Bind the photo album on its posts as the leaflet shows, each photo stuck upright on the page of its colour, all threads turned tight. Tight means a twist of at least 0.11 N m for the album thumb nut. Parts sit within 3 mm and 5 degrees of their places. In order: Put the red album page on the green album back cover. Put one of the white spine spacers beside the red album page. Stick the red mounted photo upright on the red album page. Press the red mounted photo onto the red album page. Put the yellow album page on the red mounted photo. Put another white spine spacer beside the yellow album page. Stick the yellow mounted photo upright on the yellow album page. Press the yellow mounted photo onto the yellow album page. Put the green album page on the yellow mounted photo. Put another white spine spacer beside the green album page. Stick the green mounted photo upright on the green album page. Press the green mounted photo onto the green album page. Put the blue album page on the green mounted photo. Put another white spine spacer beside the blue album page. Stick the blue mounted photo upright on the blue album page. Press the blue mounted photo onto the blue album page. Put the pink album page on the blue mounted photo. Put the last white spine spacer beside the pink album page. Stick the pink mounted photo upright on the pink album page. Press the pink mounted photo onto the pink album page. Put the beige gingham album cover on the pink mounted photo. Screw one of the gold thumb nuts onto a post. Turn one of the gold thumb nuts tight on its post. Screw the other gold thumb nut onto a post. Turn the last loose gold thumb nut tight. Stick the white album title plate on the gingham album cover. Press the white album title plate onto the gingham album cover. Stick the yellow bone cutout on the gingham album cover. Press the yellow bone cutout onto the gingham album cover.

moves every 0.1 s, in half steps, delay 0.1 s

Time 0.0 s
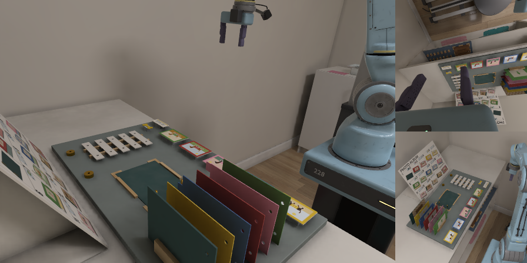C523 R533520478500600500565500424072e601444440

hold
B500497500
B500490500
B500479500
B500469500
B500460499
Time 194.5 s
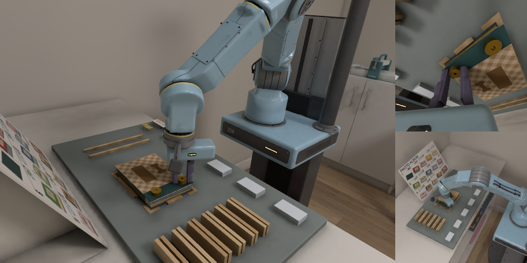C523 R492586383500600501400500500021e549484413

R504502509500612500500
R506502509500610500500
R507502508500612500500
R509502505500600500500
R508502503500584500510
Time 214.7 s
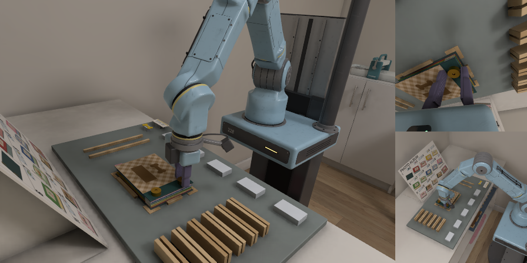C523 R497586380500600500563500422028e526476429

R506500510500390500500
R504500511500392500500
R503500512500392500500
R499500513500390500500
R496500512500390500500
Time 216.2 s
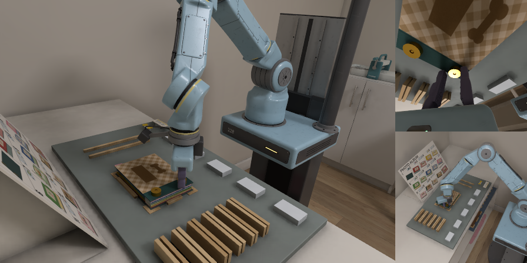C523 R494586386501600499500501600028e504479446

hold
R499500498500500500487
R499500498
hold
hold
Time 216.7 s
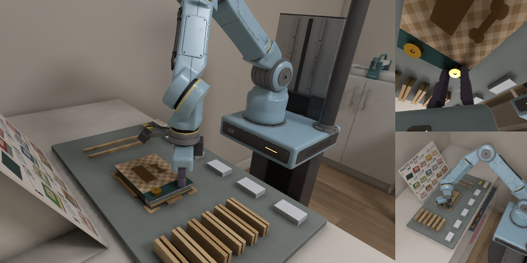C523 R494586386500600499500501600021e504479445

hold
R502500499500522500500
R504500500500556500490
R506502500500584500500
R507502497500600500500
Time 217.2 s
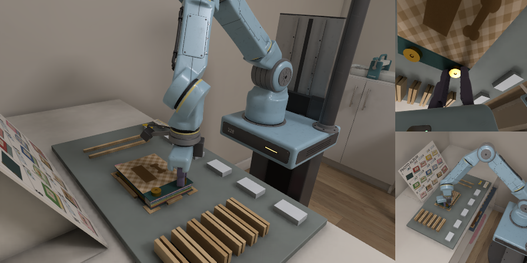C523 R495586385500600499528501596021e508478443

R509502494500608500500
R508502493502614499500
R505502491502616499500
R503502490500614500500
R501502491500616500500
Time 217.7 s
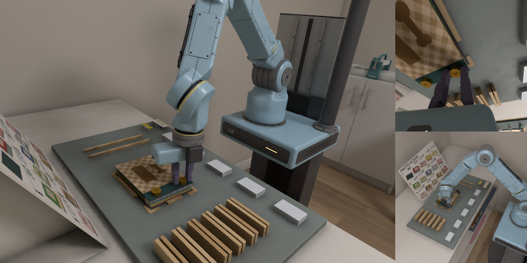C523 R497586384500600499597500523021e518475436

R498502490502616499500
R496502491502616499500
R494502491500616500500
R493502492500614500500
R491502495502614499500
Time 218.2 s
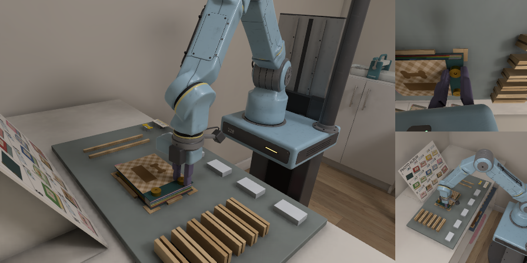C523 R496586381500600500564500423021e528476428

R490502497502614499500
R489502500500614500500
R490502502500616500500
R491502504500616500500
R491502506500616500500
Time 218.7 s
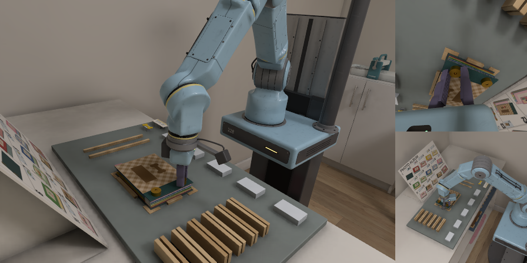C523 R494586381500600500460500408021e537479421

R492502507502614499500
R493502509502616499500
R496502510500616500500
R497502510500606500500
R499502509500594500500
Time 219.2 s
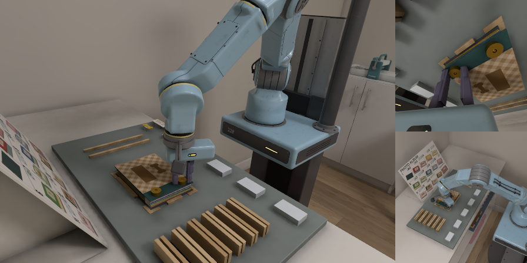C523 R492586383501600500400501494021e546483414

R500502506500576500500
R502502506501562502500
R502500506501546502500
R501500504500530500500
R501502502500518500500
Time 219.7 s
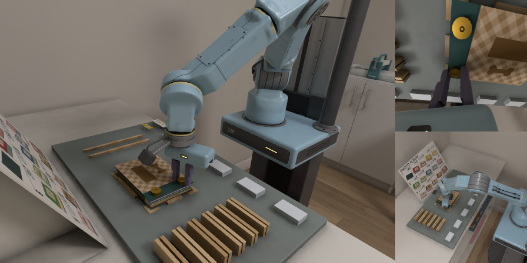C523 R492586384500600500414500551021e552486411

R500502500500508500500
hold
hold
R498500501500502500510
R498500501500502500508
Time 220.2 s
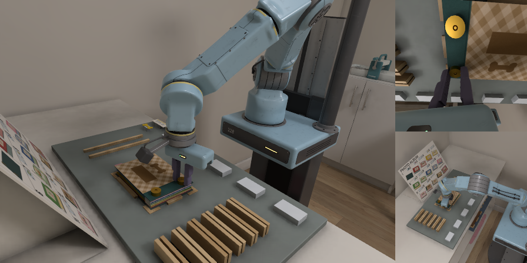C523 R492586384500600500417500556021e552487411

hold
hold
R500494500
R497484503
R493472516500494500507
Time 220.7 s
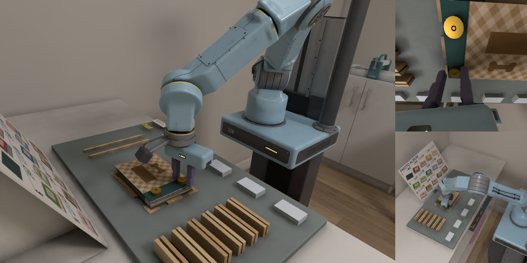C523 R492586385500600500417500556029e553486411

R487464537500484500500
R480470568500470500500
R473488599502458499500
R469498616502450499500
R468502620500446500500
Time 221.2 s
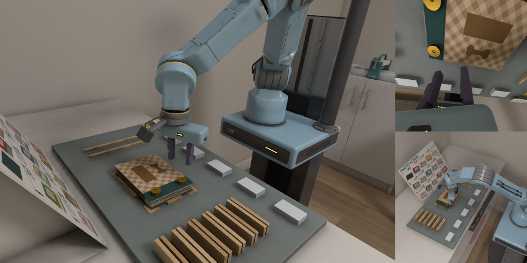C523 R487579402500600501406500533036e544474423

R469502622500446500500
R467502623500448500500
R466502621502448499500
R466502621502448499500
R467502618500448500500
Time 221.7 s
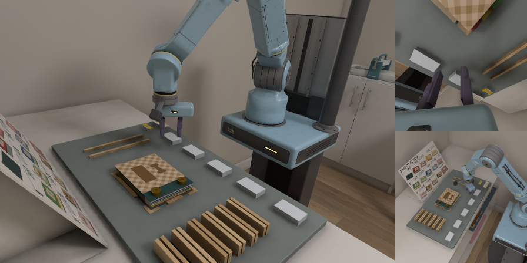C523 R477580436500600500402500482036e527464443

R468502620500446500500
R469502618502448499500
R471502606502454499500
R477506582500464500500
R487516548500480500500
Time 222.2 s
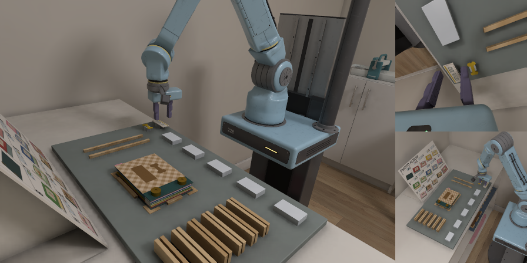C523 R469580467500600500420500440036e514461464

R494520522500490500500
hold
R501502502
hold
hold
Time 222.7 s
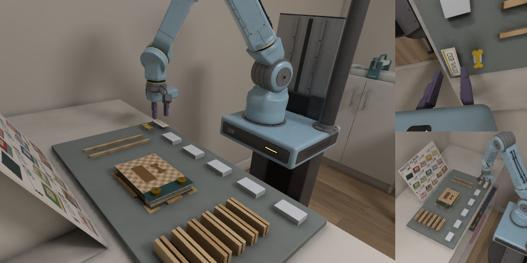C523 R468583471500600500425500434036e511463467

R500518500
R501532502
R501530504
R504518505
R505510502
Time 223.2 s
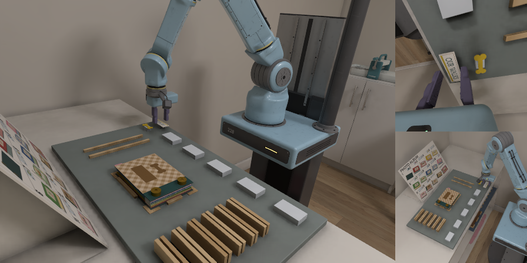C523 R468589472500600500425500434036e506466467

hold
hold
R500500500502500499487
hold
R500500500500500500500
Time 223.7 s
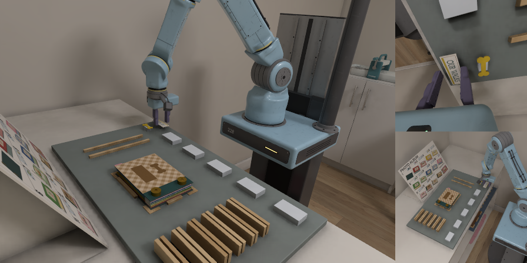C523 R469590472500600501425501434029e506466466

hold
R499500498500500500496
hold
R500500500
hold
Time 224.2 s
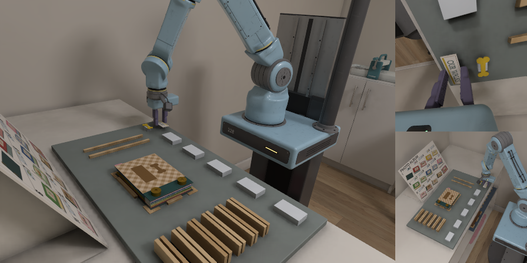C523 R469590472500600501425501434025e506466466

hold
R500478500
R500458494
R500454468
R498460436
R499476406
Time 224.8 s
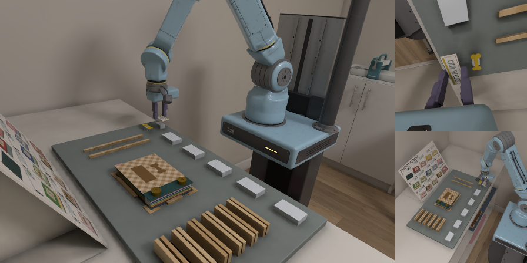C523 R468581465500600501425501434025e515462462

R501490388
R501498379
R501500377
R500500375
R500500375
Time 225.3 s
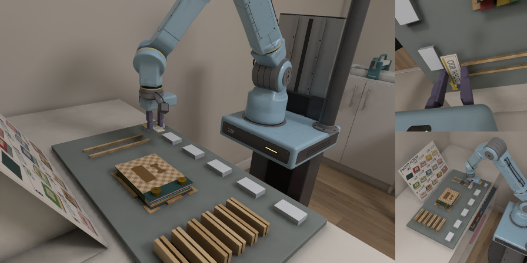C523 R469579432501600501425501434025e522467444

R501498377
R499498380
R499500380
R501502383
R500508403
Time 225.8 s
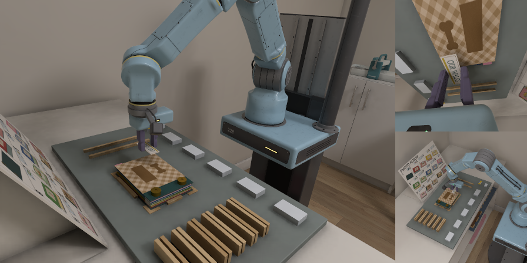C523 R469579399501600501425501434025e526477428

R500516425
R500526457
R500530485
R499520498
hold
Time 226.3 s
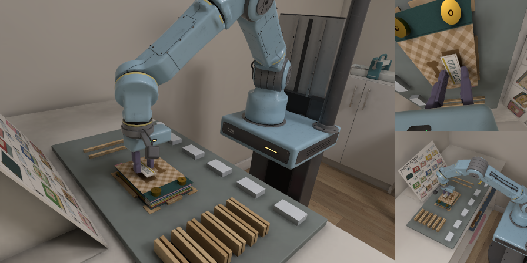C523 R469585388501600501425501434025e525485422

R498500501500502500500
hold
R500500500500500500500
hold
R500508500
R500516500500500500510
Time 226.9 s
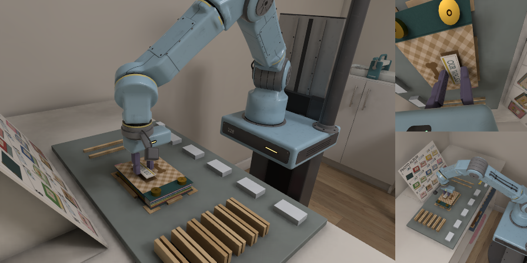C523 R469585388500600501424501435025e525485421

R501512502
R501504502
hold
hold
R497496499
R497490499
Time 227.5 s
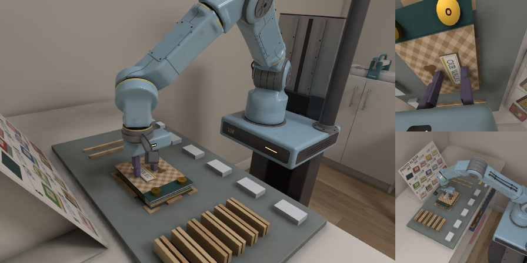C523 R469587388501600501424501435035e525486421

R509490507
R521494515
R519500516
R510506509
R503510503
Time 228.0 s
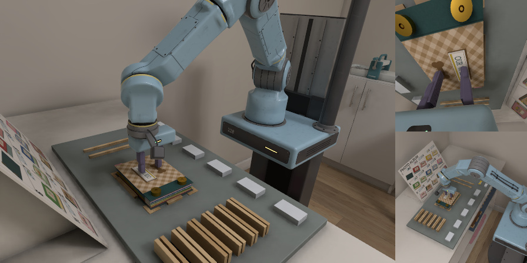C523 R472586391500600501424501435035e527483423

R503510501
R500508500
hold
hold
R500496500
R501484502500498500518
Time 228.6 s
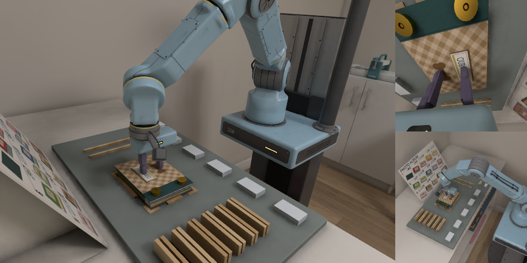C523 R472587391500600501424501435035e527483422

R499464509500494500500
R498452522500486500500
R494466554500466500500
R491488585500446500500
R490500599500436500500
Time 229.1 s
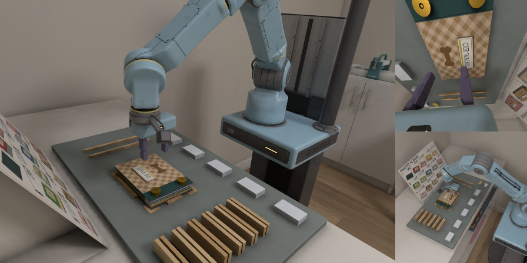C523 R471578400500600501438500421053e525474432

R492502600500434500500
R491502602500434500500
R489502601500436500500
R490504599502436499500
R492504600502436499500
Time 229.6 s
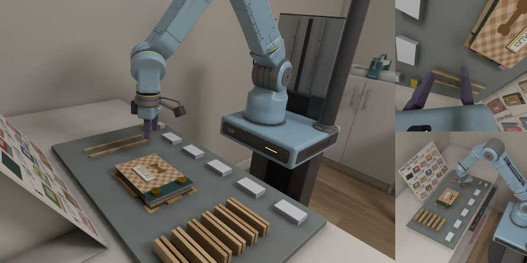C523 R469579427500600500496500400053e516465452

R491504602500436500500
R491504601500436500500
R491504596500438500500
R494504587500444500500
R494512561500460500500
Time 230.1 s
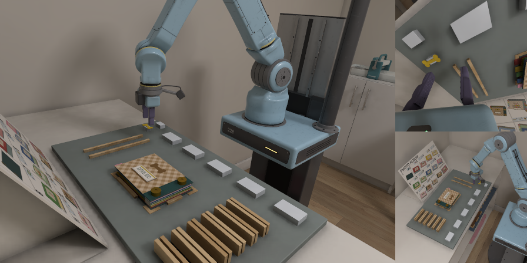C523 R466580455500600500554500416053e510462473

R497522531500478500500
R500518511
hold
hold
R498518501
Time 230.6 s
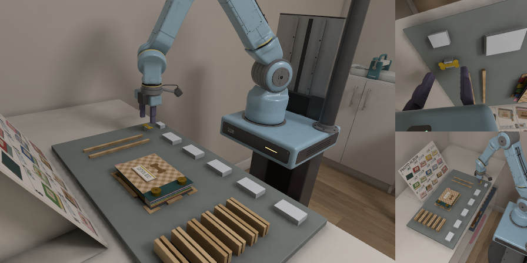C523 R466583461500600499566500425053e507463475

R497532503
R497532503502500499500
R497518503
R497508503
hold
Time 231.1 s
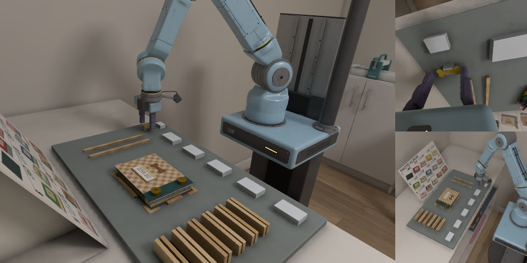C523 R465589462500600500566500425053e503467474

R500500500
R502500499500500500487
hold
R500500500
hold
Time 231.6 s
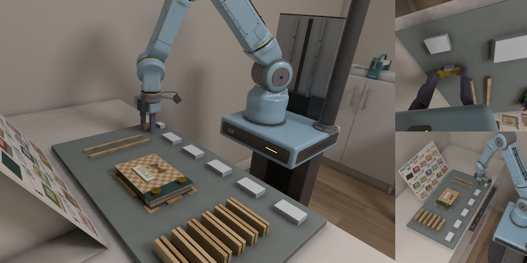C523 R465590462500600500566500425042e503467474

R500500500500500500496
R500500500
hold
hold
R500480500
R500460496
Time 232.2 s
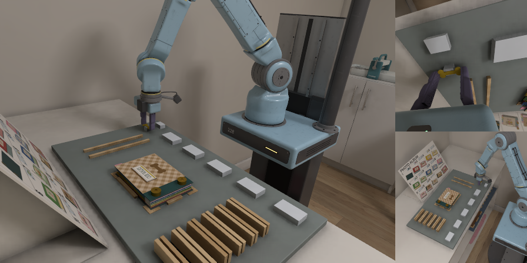C523 R465589462500600500566500425042e504466474

R509452468
R515458436
R523476407
R528490388
R530498380
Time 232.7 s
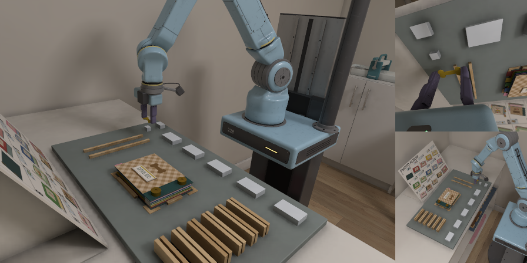C523 R469579446500600500566500425042e513462465

R530498380
R530498380
R532500380
R532500380
R530500387
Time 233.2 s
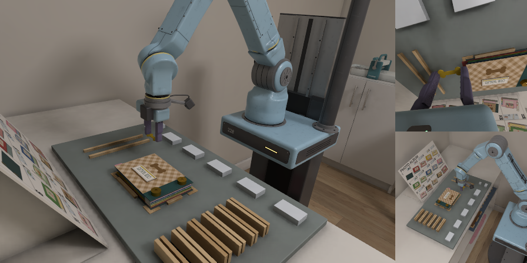C523 R477579413500600501566500425042e519467447

R524506404
R519514428
R510526460
R503530486
R499520498
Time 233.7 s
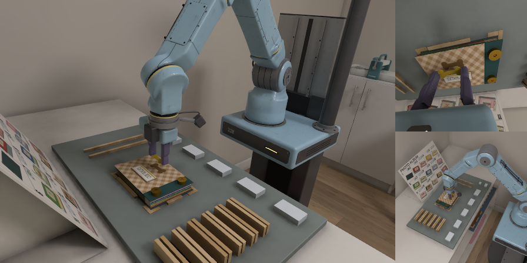C523 R483583393500600501566500425042e520474436

R500506500
hold
hold
R500510500
R500518500500502500510
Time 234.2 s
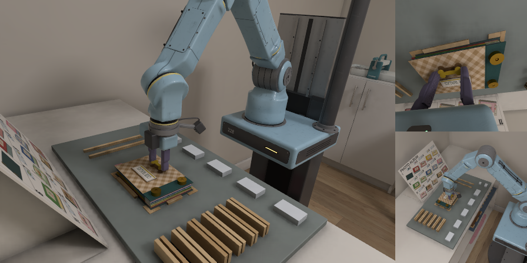C523 R483585393500600500566500425042e520475435

R500512500500502500509
R500502500
hold
hold
R499494498
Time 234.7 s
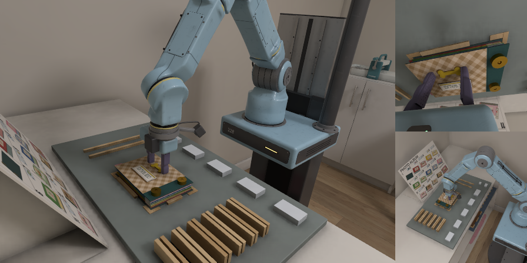C523 R483587393500600500565500424051e519476435

R500490500
R490490513
R478494526
R476500527
R485506517
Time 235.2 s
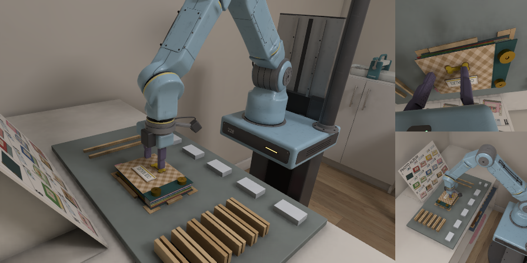C523 R479585397500600500565500424051e517474438

R494510507
R499512503
R500508500
R500506500
hold
hold
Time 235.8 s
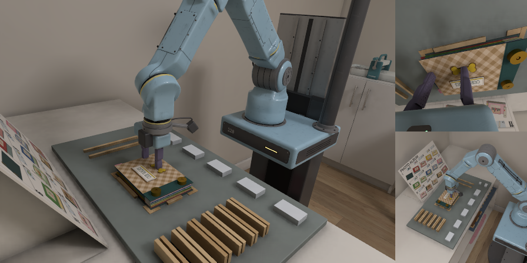C523 R478586398500600500565500424051e516475438

R500496500
R500486500
R501466504
R506448510500500500521
R517438532
R528438555
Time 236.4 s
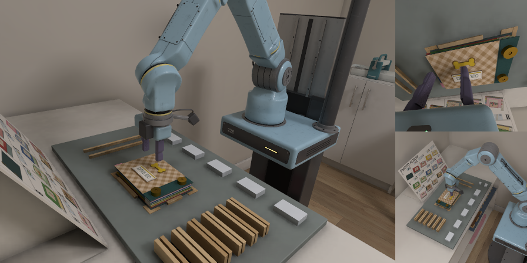C523 R479578400500600500565500424059e521468443

R535442566
R533450562
R525464546
R516478530
R508490514
